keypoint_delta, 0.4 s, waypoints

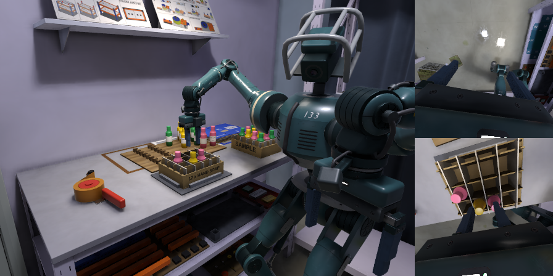R -61 341 1046, 2 100 -1, 74 -1 67, 42. L 216 274 340, 0 100 0, -46 0 89, 110. Base. Camera 512, 0 29 96, 100 0 0

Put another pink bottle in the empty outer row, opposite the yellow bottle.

R517484663498500503499499502 L500500501500499499500499499 B500500500
